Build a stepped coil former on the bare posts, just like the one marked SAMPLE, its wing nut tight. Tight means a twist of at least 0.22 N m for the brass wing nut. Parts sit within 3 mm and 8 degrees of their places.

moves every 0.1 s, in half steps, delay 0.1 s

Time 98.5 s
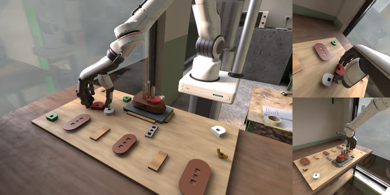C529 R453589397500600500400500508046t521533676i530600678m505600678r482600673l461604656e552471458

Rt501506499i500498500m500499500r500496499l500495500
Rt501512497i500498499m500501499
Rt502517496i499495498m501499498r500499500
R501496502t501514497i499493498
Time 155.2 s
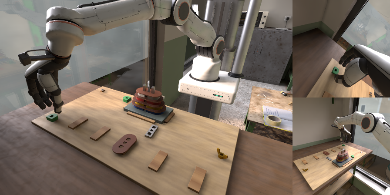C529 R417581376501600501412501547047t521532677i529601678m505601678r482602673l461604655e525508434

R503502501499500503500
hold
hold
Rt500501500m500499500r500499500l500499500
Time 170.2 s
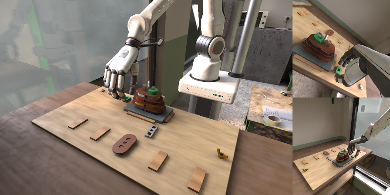C529 R481586413500600500447500415042t521535676i530598678m506598678r482599673l461602655e569461479

R500508500
R503506501
R503506501
R500506500
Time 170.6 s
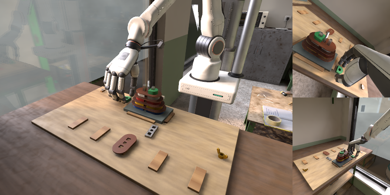C529 R481588413500600500447500415042t521535676i530598678m506598678r482599673l461602655e567462479

R500506500
R501504502
R501498502
hold
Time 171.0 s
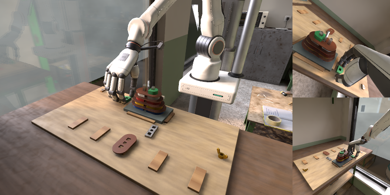C529 R480589413500600500447500415042t521535676i530598678m506598678r482599673l461602655e567462478

hold
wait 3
Rt500501500i500498500m500499500r500498500l500498500
Rt500507500i500492500m500493500r500492500l500492500
Rt500504500i500496500m500497500r500494500l500494500
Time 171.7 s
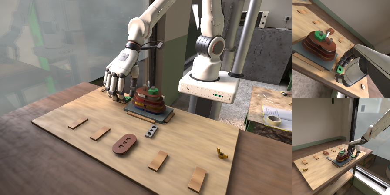C529 R480589413500600500447500415038t522536676i530596678m506596678r482597673l461599655e567462478

Rt500504499m500499500r500495500l500495500
Rt501510498i499495499m500498500r500496500l500496500
Rt501516496i499492498m500496499
Rt500496501i500501500m500497500r500496500l500497500
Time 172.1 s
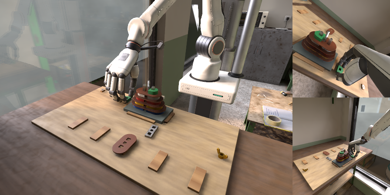C529 R480589413500600500447500415027t522544675i530593678m506592677r482590673l460593655e567462478

Ri500501500m500496500r500498500
Rt500500501i500497499m500501500
Rt501510498i500494499m500499500
Rt501518496i500491498m500498499
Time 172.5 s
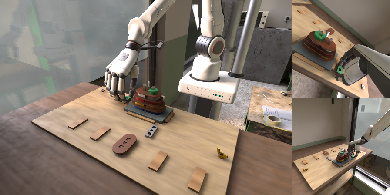C529 R480589413500600500447500415029t522541676i530592678m506591677r482588673l460591655e567462478

Ri500491498r500499500l500499500
Rt501514496i499489497m500496498l500498500
R501494502r500498500
R501486502m500496499
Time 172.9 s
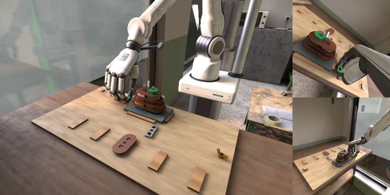C529 R480589413500600500447500415025t521545676i530592678m506591677r482587673l460590655e567462478

R502466499
R504446499
R508428493
R518418484500498500500
